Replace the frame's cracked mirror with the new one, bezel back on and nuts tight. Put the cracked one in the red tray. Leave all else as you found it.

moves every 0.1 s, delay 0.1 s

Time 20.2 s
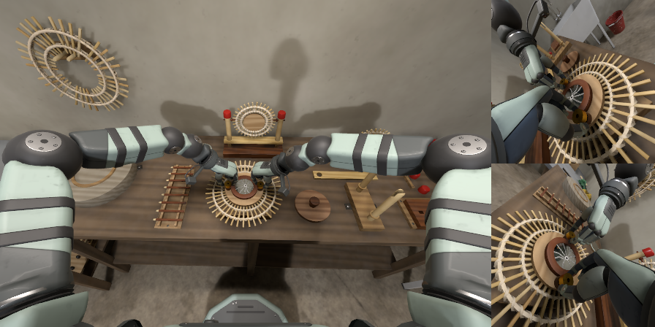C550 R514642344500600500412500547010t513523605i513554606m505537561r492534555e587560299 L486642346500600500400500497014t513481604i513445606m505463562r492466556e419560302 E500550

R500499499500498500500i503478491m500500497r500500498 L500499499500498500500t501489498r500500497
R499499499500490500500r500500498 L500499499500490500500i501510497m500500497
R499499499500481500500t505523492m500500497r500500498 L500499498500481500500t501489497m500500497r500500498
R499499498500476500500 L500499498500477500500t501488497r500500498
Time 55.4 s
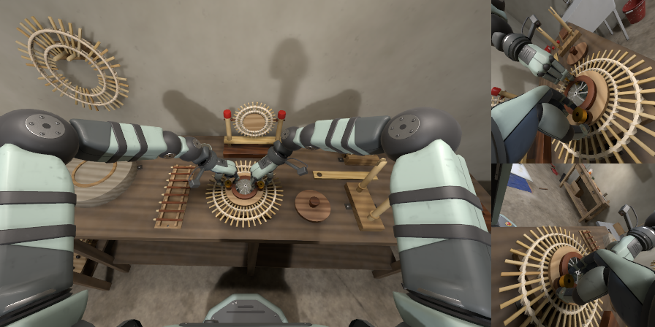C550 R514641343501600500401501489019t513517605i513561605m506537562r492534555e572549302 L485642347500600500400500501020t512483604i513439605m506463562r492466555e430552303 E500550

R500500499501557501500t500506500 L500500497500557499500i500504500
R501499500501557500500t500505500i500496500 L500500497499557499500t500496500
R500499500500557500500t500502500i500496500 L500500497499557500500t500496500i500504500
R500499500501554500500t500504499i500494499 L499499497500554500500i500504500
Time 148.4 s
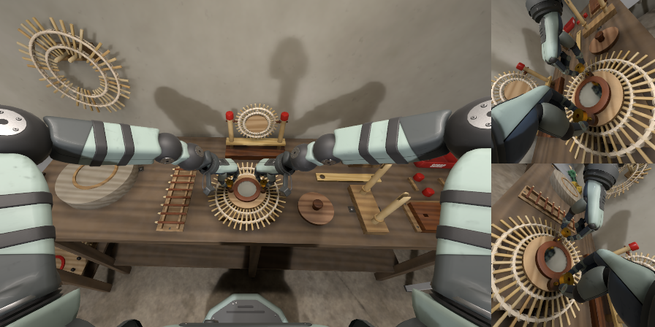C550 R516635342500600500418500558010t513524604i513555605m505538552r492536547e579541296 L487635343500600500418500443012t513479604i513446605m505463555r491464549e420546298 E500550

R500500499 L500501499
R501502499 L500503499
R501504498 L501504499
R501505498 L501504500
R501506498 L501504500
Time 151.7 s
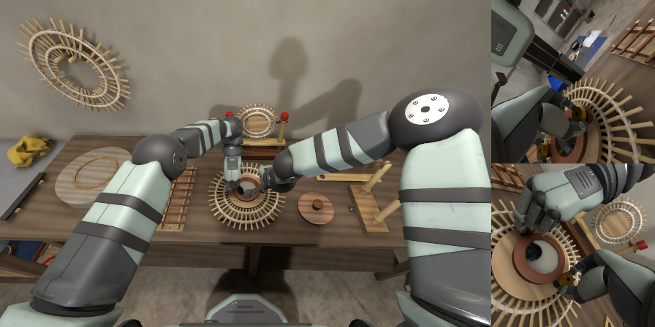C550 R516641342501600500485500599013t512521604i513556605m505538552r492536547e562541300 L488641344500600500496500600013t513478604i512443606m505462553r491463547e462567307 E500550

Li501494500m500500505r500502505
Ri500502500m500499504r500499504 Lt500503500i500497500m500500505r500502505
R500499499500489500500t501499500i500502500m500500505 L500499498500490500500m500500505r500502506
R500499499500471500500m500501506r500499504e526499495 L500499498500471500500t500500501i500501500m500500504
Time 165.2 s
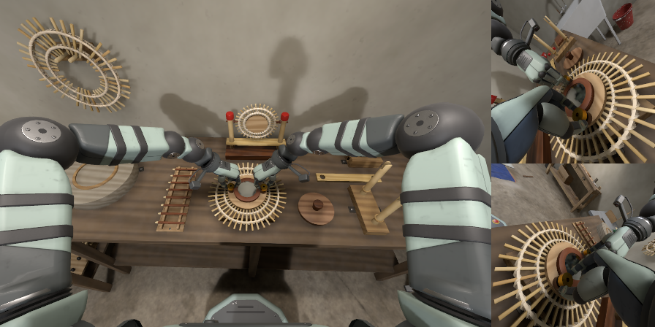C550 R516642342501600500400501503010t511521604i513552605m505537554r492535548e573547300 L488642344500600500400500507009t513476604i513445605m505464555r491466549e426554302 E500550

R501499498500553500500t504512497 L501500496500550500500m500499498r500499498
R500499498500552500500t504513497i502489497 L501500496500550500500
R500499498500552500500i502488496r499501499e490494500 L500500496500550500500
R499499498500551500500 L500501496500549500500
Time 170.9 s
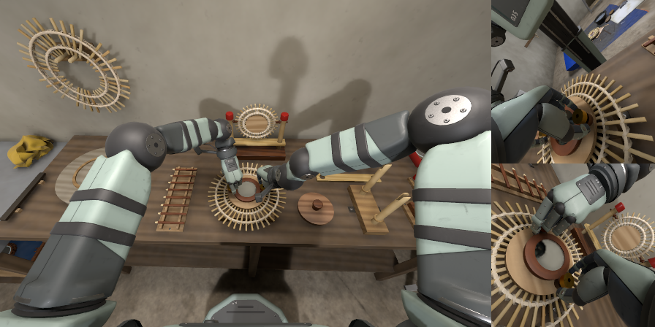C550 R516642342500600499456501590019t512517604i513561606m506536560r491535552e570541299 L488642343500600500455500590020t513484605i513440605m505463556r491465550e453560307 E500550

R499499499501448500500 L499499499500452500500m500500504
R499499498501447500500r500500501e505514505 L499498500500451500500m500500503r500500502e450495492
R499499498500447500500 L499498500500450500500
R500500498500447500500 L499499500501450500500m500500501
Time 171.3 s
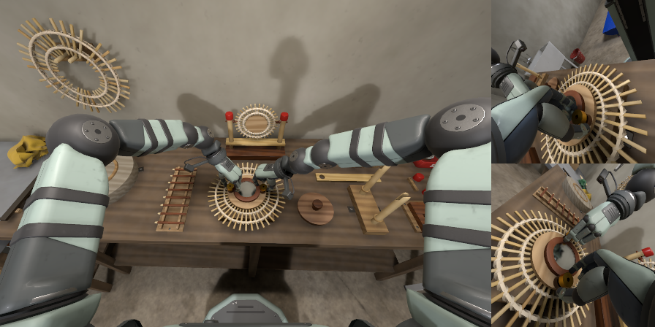C550 R516642342500600500405500530020t513517604i513561606m506537562r491534555e576546300 L488642343500600500405500532019t513483604i513438606m505463562r491466555e428555304 E500550

R500500498500447500500i500499500 L500499500501451500500i500502500
R500499497499448500500t500504500i500495500 L500499500500451501500t500496500i500505500
R500499497499447500500t500505500i500494500 L500499500500450501500t500495500i500506500
R500500497500447500500t500505500i500494500 L499499500501450500500t500495500i500506500e497499498
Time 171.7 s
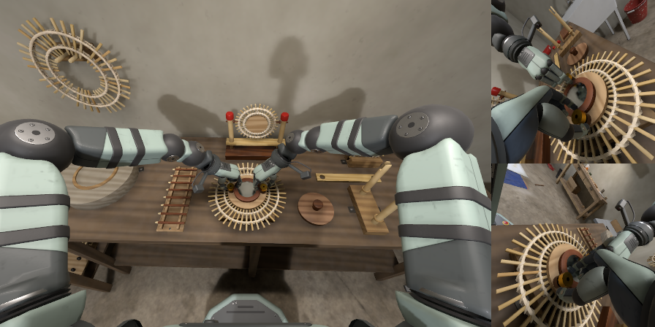C550 R516642342500600500407500464019t513517604i513560606m506537562r491534555e567550304 L488642343500600499405500470018t513482605i513440606m505463562r491466555e420554300 E500550

R500499498500448500500t500504500 L499499500501450500500t500495500
R500499498500447499500t500501500 L499499500501449501500t500497499i500505498
R501499497500448499500t500505499i501493498r500500499 L500499500501450501500t500493498i501510497m500500498r500500499e539494512
R501499497499460499500t500508498i501490497m500500497r500500497 L500498500501462500500t501489497i502514496m500500497r500500497
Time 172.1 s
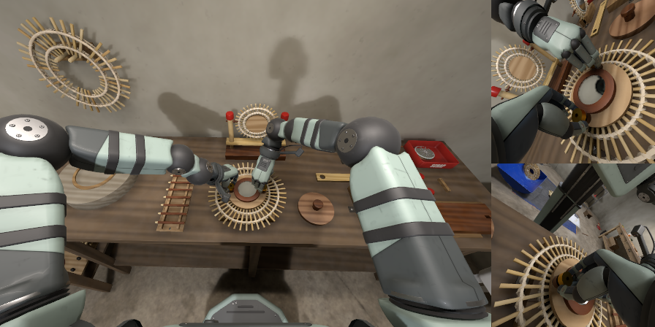C550 R516642341500600501468501405012t513521605i513556606m506537562r491534555e545561307 L488642343500600500457500410011t512478604i513445605m505463562r491466555e428551302 E500550

R501499498499480500500 L500498500501481500500i502512497
R501499498500507500500t500510498i501490498 L500499499500506500500t503487497i502512497m500500497
R501499498501533500500m500500497r500500498 L500499499499530500500m500500497r500500498
R501499498500549500500r500500498 L500499499499545500500r500500498
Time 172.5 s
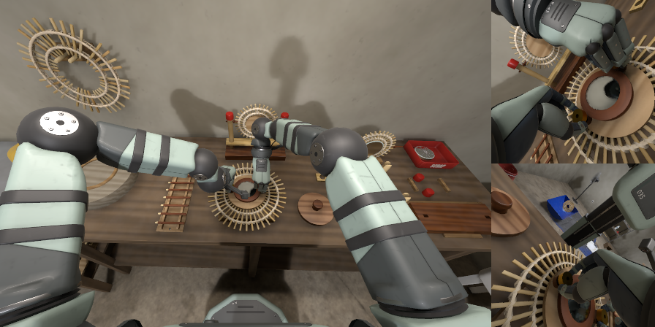C550 R516642341500600500488500401010t513522604i513553605m506537559r491534552e542563307 L487642343500600500476500403010t512478604i513447605m506463559r491466552e431551303 E500550

R501499499500553500500m500500497r500500498 L501499499500550499500t501488497m500500497r500500498
R501500499500553500500t503508498i501494498m500500497r500500498 L502499498501551499500t499490497i501511496r500499498e482512496
R501500499500553500500t503506498i501495498r500501498 L502500498500551499500t499492498i501509497m500500498r500499498
R501499499500553500500t503505499i500496499e543485489 L502500498500551499500t499493498i501508498m500500498r500499498
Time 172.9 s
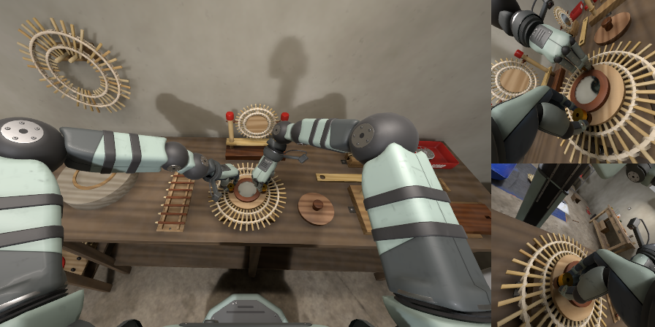C550 R516642341501600500425500434010t511522605i513553606m506537556r491534550e559554306 L488642343499600500420500440010t514477604i513446606m506463556r491466550e419553300 E500550

R501499499501553500500t503504499i500498499m500500501r500501500 L502500498500550499500t500490497i502510497r500499498
R501499499501553500500t504510498i501493498 L501500497500551499500t500488497i502512497m500499498
R501500499500552501500t504514497i502489497m499500500 L501500497500550500500i502512496r500499499
R501500499500553501500m500501498r500501499 L501500497500550500500
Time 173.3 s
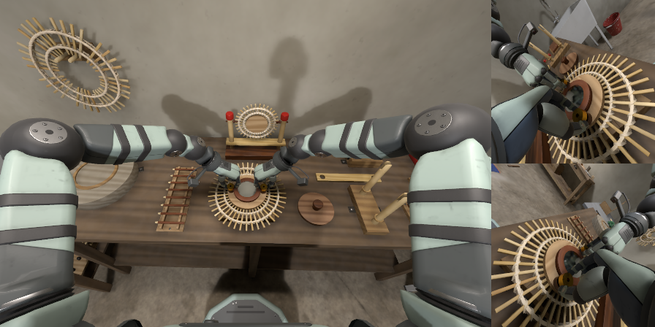C550 R516642342501600500401501515011t512522604i513553605m506537556r491535549e576546299 L488642343500600500402500518010t514477604i513446605m506463553r491464547e430555304 E500550

R500499498501553500500i502488496r500501498 L500500496500550500500
R500499498501552499500 L500500496499550499500
R499500499500551499500t503510498i501489497m500500499 L499500497499549499500
R499499499500540500500t502505499i501494499 L499500497500538500500t500493499i501506499
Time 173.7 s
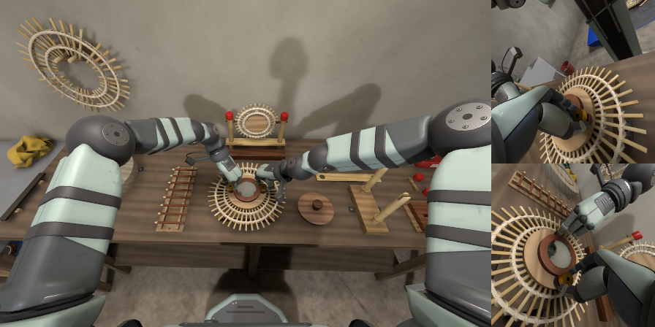C550 R516642342500600500432500573010t512523604i513554605m506538554r491536548e575543298 L488642343500600500432500573011t514478604i513447605m506462553r491464547e444558307 E500550

R499499499501520500500t499500500i500500501m500500501r500500501e484500504 L500500497500519500500t500501500i500501500
R499500499501507500500i500501500m500500501 L500500497500506500500i500499500
R499500499t500499500
Ri500501499 Lt500500499i500499500
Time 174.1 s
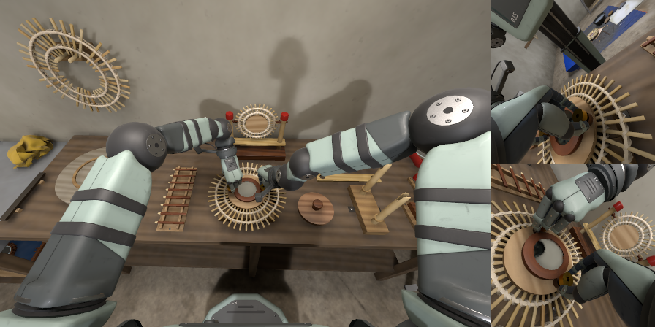C550 R516642342500600500463500593012t511522605i513555606m506538554r491536548e569541299 L488642343500600500462500592013t514480605i513446605m506462553r491464547e455561307 E500550

Rt501499500i500501500 Li500498500
Rt501495500i500505500 Lt500504500i500495500m500500501
Rt501494500i500506500m500499504r500498503 Lt499505500i500494500m500501504r500501504
Rt501495500m500499506r500498505 Li500495500m500502506
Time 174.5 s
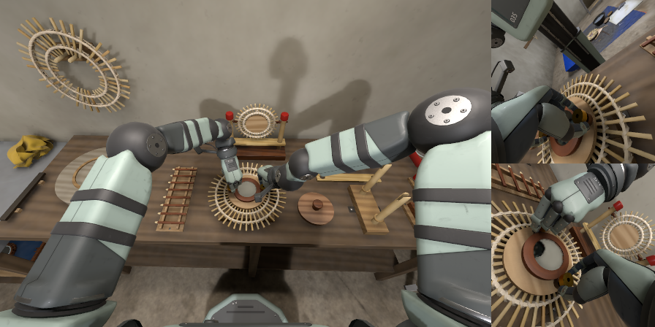C550 R516642342500600500463500593015t512520605i513557606m506538554r491536548e568541299 L488642343500600500462500592015t514481604i513444605m506462553r491464547e455561307 E500550

Rt501499500m499499506r500498505 Lt499501500m500501506r500501504
R500499499500498500500t500501500m499500504r500499504 L499499499500499500500t500499500m500500505r500501504
R500499499500483499500m500500503 L499499499500484500500t500498500i500499500m500500504r500501504
R500499499499464499500t500501500m500500502 L500499499500466501500
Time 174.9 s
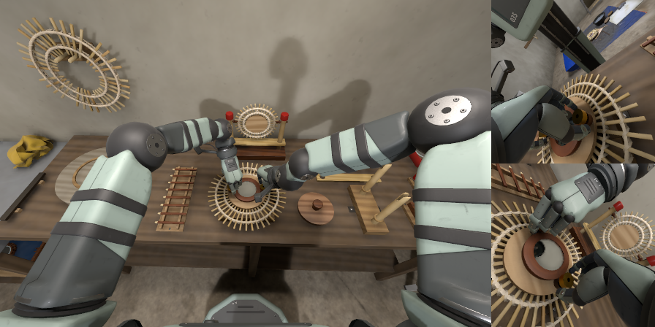C550 R516642342500600500462500593020t513516605i513562606m505536560r491534554e569541299 L488642343500600500461500592020t513484604i513439605m506464560r491465552e455561307 E500550

R500499498500453500500 L499499499500455501500
R499499498500448501500 L499499499500451500500r500500501
R499499499500447501500 L499498500500450500500e450496492
R499500499500447500500 L499498500500451500500
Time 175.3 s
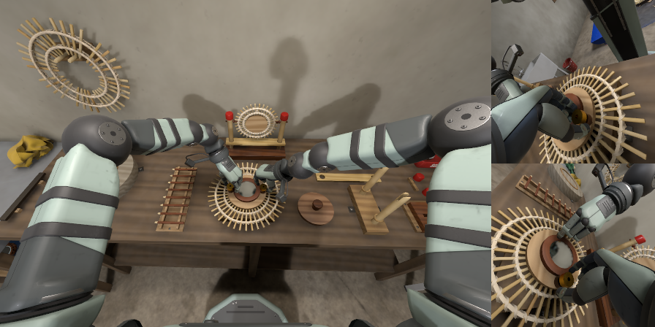C550 R516642342500600500416500554019t513517605i513562606m505536562r491534555e577544298 L488642343500600500416500555019t513483604i513438605m506464562r491466555e438556306 E500550

R499500498500447500500 L499499500501451500500
R499500497500447500500t500501500i500499500 L500499500501451501500
R500499497500447500500t500504500i500495500 L500499500500450501500t500496500i500504500e478500491
R501499497500447500500t500505500i500494500 L500499500501450500500i500505500
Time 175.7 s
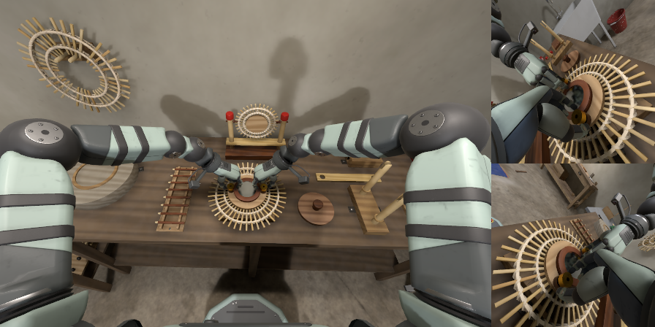C550 R516642342500600500402500480019t513517605i513562606m505536562r491534555e570549302 L488642343500600500401500486019t513483604i513438605m506464562r491466555e421554301 E500550

R501499497499448500500t500505500i500494500 L499499500501450500500t500496500
R500500498499448499500t500505500i500496500 L499499501501450501500t499496500i500505500
R500500498500448499500t500503499i500496499 L500499500500450501500e526494509
R501499497500448500500t500507498i501492497m500500498r500500499 L500499500501451500500t500501500i500501500
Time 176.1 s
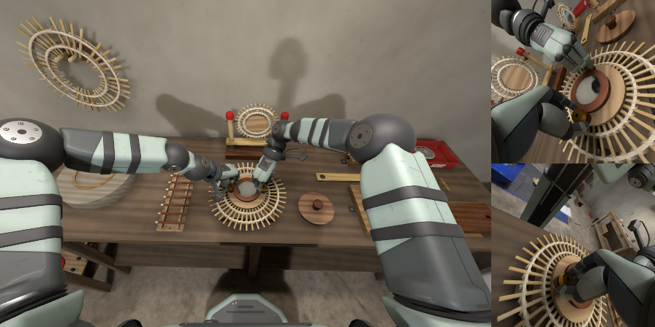C550 R516642341500600500452500412012t513522605i513556606m505536562r491534555e549559307 L488642343499600500443499418012t513479604i513443606m506464562r491466555e423552301 E500550

R501498497500462500500t501511497i502488496m500500497r500500497 L500499500501464500500t501496499i500505499r500500499
R501499498500482500500t500511497 L500499500501482500500t502491498i501509497m500500498r500500497
R501499498500511500500t500512497i501489497m500500497 L500499499500508500500t501488497i502512496m500500497
R501499498500536500500m500500497r500500498 L501500499500533500500
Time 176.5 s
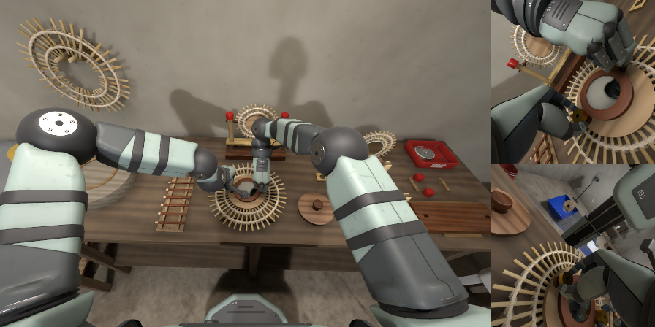C550 R516642341500600500494500400010t513523604i513554605m505536560r491534553e541563307 L487642343500600500481500402011t512478604i513446605m506464562r491466554e432551303 E500550

R500499499500550500500r500500498 L501499498500547500500t501487497i502511497m500500497r500500498e461509490
R500499499500553500500t503512497m500500497r500500498 L501499498500550499500m500500497r500500498
R501499499500553500500r500501498 L502499498500550499500t500488497r500500498
R501499499500552500500e544483491 L502499498500551500500m500500497r500500498
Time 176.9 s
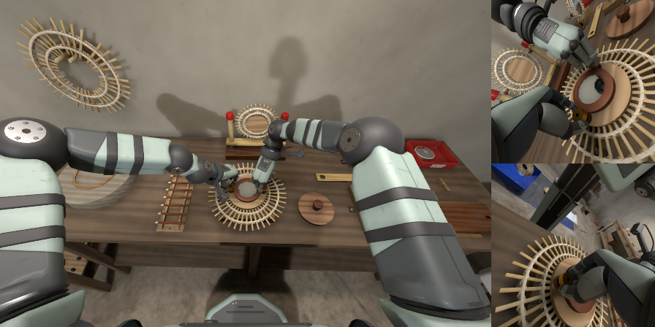C550 R516642341500600500437500422010t512523604i513553605m505536557r491534550e555556306 L488642343500600500431500427009t513476604i513446605m506464558r491466551e419553300 E500550

R501499499500553500500m500500498r500501498 L502500498500551500500
R501499499501552500500 L502500498500551499500t501489497m500500497r500499498
R501499499501553500500 L501500497500551499500
R500499499501553501500m500501499r500501499 L501500496500550499500
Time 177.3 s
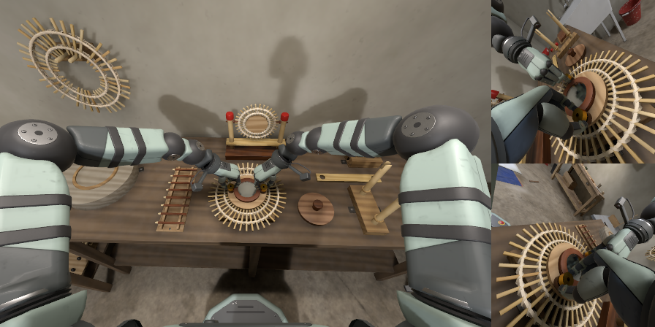C550 R516642341501600500400501497010t512523604i513553605m505537554r491535548e575547300 L488642343500600500400500502009t513477604i513446605m506464554r491465549e426555303 E500550

R500499499500553501500 L501500496500550500500m500499499r500499498
R500499499500552500500 L500500496500550500500
R500500499500551499500e488493501 L500500496499549500500
R500499499501551499500i502490497 L500501496499548500500
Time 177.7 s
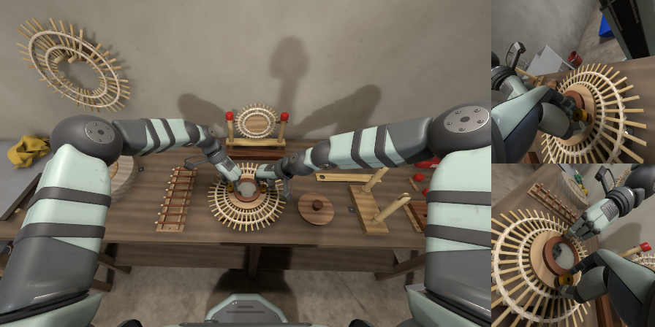C550 R516642342500600499420501560010t512523604i513554605m505537553r491536547e577544298 L488642343500600501421500561010t513477604i513446605m506463553r491464547e440556306 E500550

R500499499501538500500t501505499i501495499 L500500496500536500500t500494499i500505499
R499499499501519500500t499500500i500499500 L499500496500518500500t499500500i500499500
Rt500499500i499500500 Lt499500500
Rt500499500i499501500 Lt500500499
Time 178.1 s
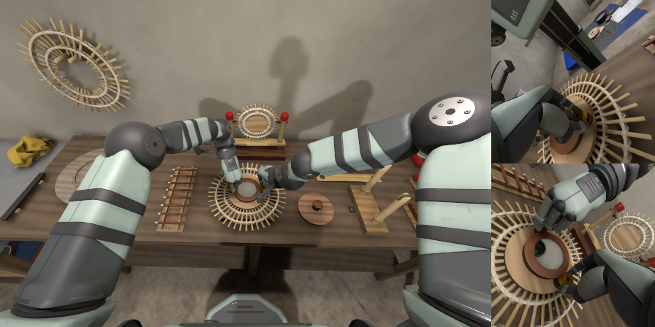C550 R517642342500600500462500592011t511522604i513554605m505537553r491536547e570542299 L488642343500600501461500592011t513478605i513446605m506463553r491464547e454560307 E500550

Rt501499500i500501500 L500500498500500500500t500500499i500499500
Rt501499500i500502500 Lt500501500i500498500
Rt501495500i500505500m500500501r500500501 Lt500504500i500495500m500500501r500500501
Rt501496500m500499505r500499504 Li500495500m500501505r500501504
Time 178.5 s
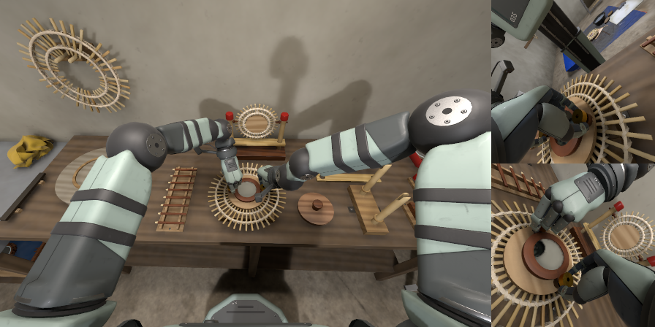C550 R516642342500600500462500593015t512520604i512557605m505537553r491536547e569542299 L488642343500600500461500592016t512481604i513443605m506463553r491464547e455561307 E500550

Rt501497500i500504500m500500505 Li499495500m500500505r500502506
R500500499500498500500m500500505r500499505 L500499499500498500500t501500500m500500505r500502506
R500500498500482500500m500500505r500499504 L500499499500483500500t500499500m499500505r500501505
R500500498500463500500r500499504 L500499499500464501500
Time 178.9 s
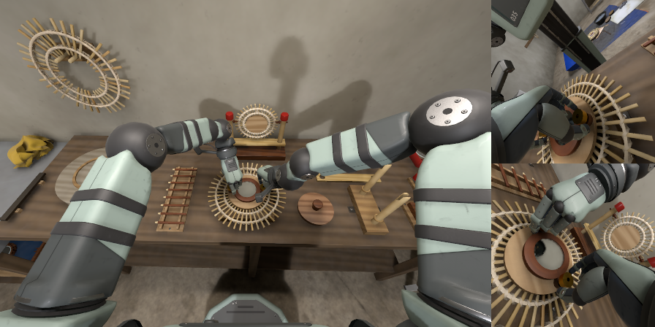C550 R516642342500600500459500591019t512517604i512561605m505537559r491535552e569542299 L488642343500600500458500591020t513483604i512439605m506463558r491466553e455561307 E500550

R500499499500452500500 L499499500500454501500
R499499499500448500500 L499499499500451500500m500500502e448494494
R499499499500447500500m500500501 L499498499500450500500
R499499498500447500500 L498498500500451500500
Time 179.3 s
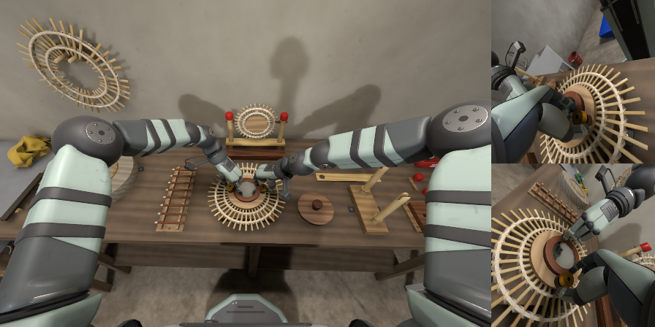C550 R516642342501600500410501544019t513517604i513561605m505537562r491534555e577544298 L488642343500600500411500545019t512483604i512438605m505464562r491466555e437556306 E500550

R499499498500447500500 L499499501501451500500
R500500498500447500500t500501500i500498500 L500499500501450501500
R500500497499447500500t500505500i500495500 L500499500500450501500t500496500i500504500e478500491
R500499497499447500500i500494500 L500499500500450500500
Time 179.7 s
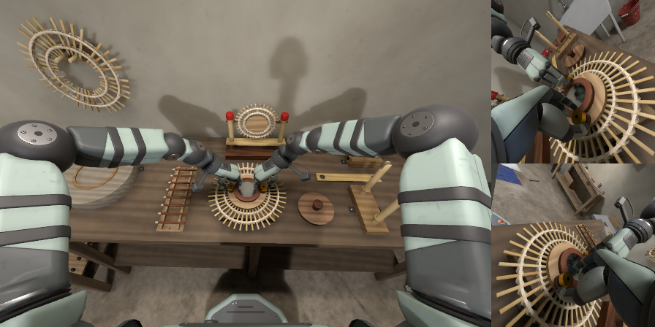C550 R516642342501600500408501460017t513518604i513560605m505536562r491534555e566551304 L488642343500600499406499466018t512482604i512439605m505464562r491466555e418555300 E500550

R500499497499448500500t500505500i500494500 L499499500501450500500t500496500i500505500
R500499498500448500500t500504500 L499499500501450501500t500496500i500505500
R501499497500447500500t500502499i500497499 L500499500501450501500e528495510
R501499497500449500500t500506499i501493498m500500498r500500498 L500499500501452500500t500501500i500501500
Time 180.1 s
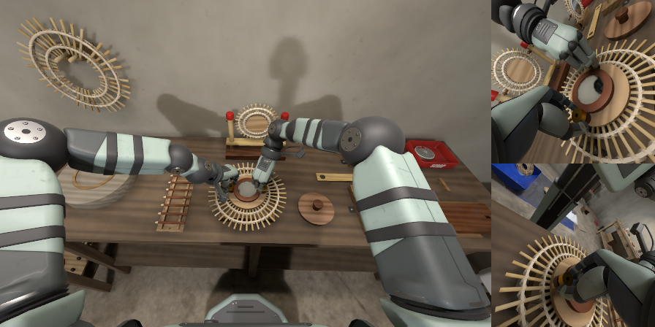C550 R516642341500600501453500412012t513522605i512556606m505536562r491534555e553557307 L488642343500600500445499417012t512478604i512443605m505464562r491466555e420553300 E500550

R501499498500464500500i501492498m500500497 L500499500501466500500t501496499i501505499m500500499
R501499498500485499500t500507498r500500497 Lt501491497i501509497m500500497r500500498
R501499498500513499500t499508498i501492498m500500497 L500499500500511500500t502488497i502511497
R500500499500537500500t499509498i501491498m500500497r500500498 L500499499499534500500t501489497m500500497r500500497
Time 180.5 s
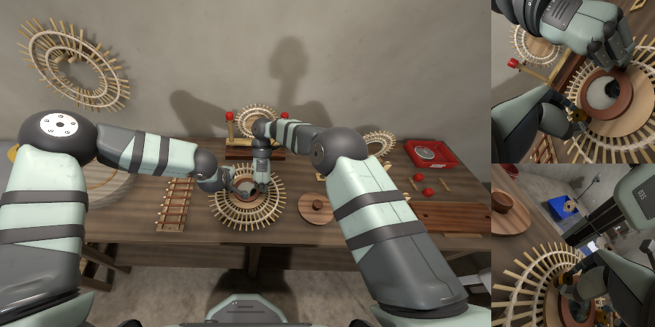C550 R516642341501600500486500401010t513522604i513554605m506537559r491534552e542562307 L487642343500600500474500404010t512477604i513446605m505464560r491466554e429552303 E500550

R500500499500550500500t500510498r500500498 L501499499500546500500t501488497i502511497m500500497
R501499499500554500500t502510498m500500497r500500498 L502499499500550499500r500500498e472511492
R501499499500553501500i501491497r500500498 L502499498500551499500m500500497r500500498
R501500499500553501500m500500497r500501498e545484491 L502499498500551499500
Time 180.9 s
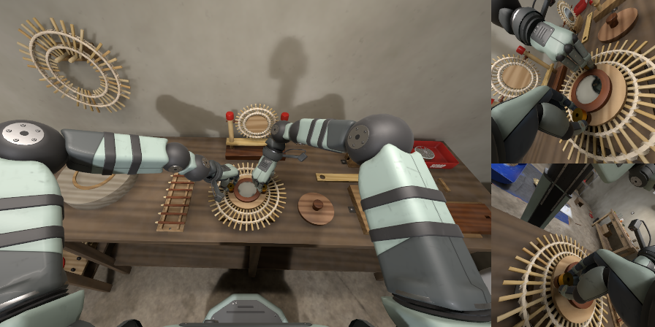C550 R516642341501600500428500430010t511522604i513553605m506537556r491534550e555556306 L488642343500600499424499435009t513476604i513445605m505464557r491466552e419554300 E500550

R501500499501552500500r500501498 L502499498500551499500m500500497r500500498
R501499499501552500500t503512497 L502500498500550499500
R501499499500552500500t503513497i502489497m500501499r500501498e531491488 L502500497500550499500m500500498r500499498
R501500499500552500500m500501499 L501500497500550500500
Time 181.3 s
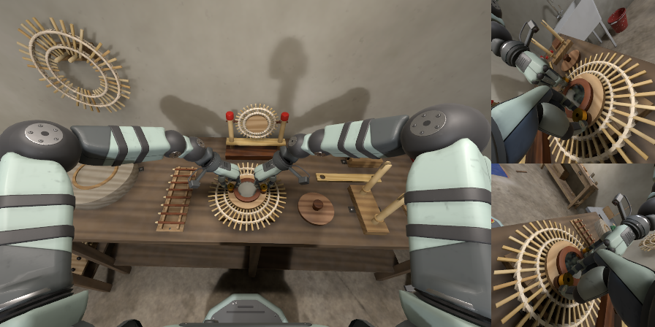C550 R516642342501600500400501509010t511523604i513553605m506537554r491535548e575547300 L488642343500600500401500512009t513477604i513446605m505464554r491466549e426555303 E500550

R501500499501553500500r500501499 L501500496500550500500
R500499499501553500500i502488496 L501500496500550500500m500499499r500499499
R500500499500552500500t504512497 L501500496500550500500
R500500499500550500500t503511497i501488496e474494506 L500501496499548500500t500490497i501509497r500499499
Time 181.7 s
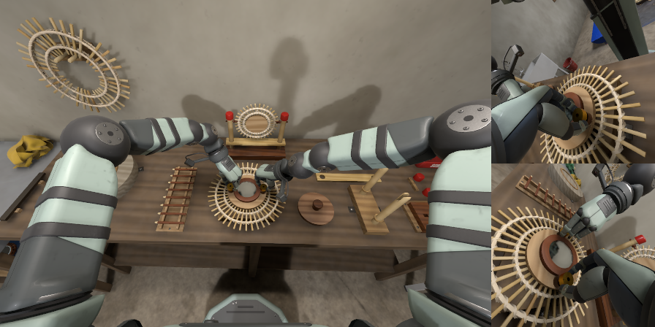C550 R516642342500600499434501575010t512523604i513554605m506538553r491536547e576543298 L488642343500600501434499575010t513477604i513446605m505463553r491465548e446558307 E500550

R500499499501536500500t501505499i500495499 L500500496499534500500t500495499i501504499
R499499499501517500500t499500500i500501500 L500500496500516500500t499500500i500499500m500501501r500501501
R499500499500505499500t499500500 L500500497500505500500t499500500r500501501
Rt500499500 Lt499500500
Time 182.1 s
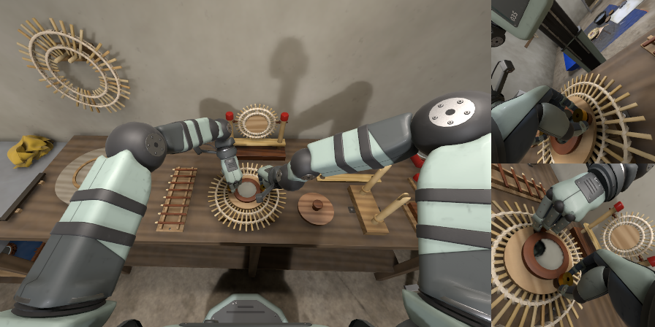C550 R517642342500600500462500593012t511522605i513555605m506538553r491536547e570542299 L488642343500600501461500592012t513479604i513446605m505463553r491465548e455561307 E500550

Ri500501500 L500501498t500500499i500499500
Rt500498500i500502500 Lt500501500i500497500
Rt500495500i500506500m500500501r500499501 Lt500503500i500496500
Rt501494500m500499505r500499504
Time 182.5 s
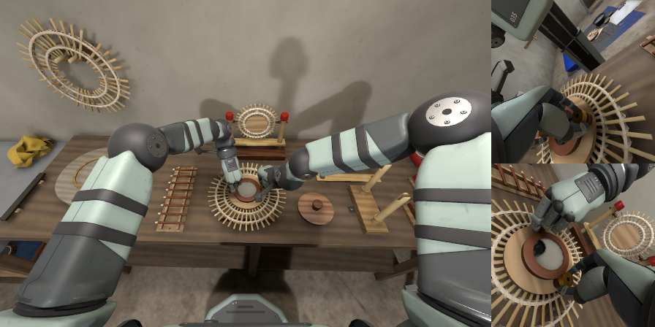C550 R516642342500600500462500593015t511520605i513558605m506538553r491536547e569542299 L488642343500600500462500592015t513481604i513443605m505464554r491465548e455561307 E500550

Rt501497500m500500505
Rm500500505r500499505 Li500498500m500500503r500501503
R499499499500491500500t501501500m500500505r500499505 L500499499500491500500m500500505r500501505
R499499498500472500500 L500499499500473500500i500498500m500500505
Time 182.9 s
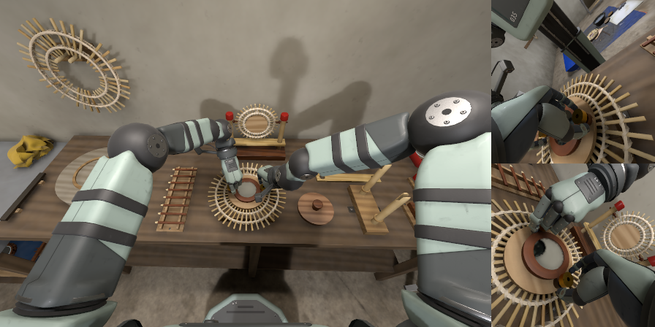C550 R516642342501600499458501591020t512517605i513562605m506537559r491534553e570542299 L488643343500600500457500590018t513483604i513440605m505464556r491466551e454561308 E500550

R500499498500456500500 L499498499500458501500m500500505r500500504
R500499499500449501500 L499498499500452501500m500500504
R499499499500448501500e509514503 L499498499501451500500r500500502e448496492
R499499499501447500500m500500501 L499499500501451500500
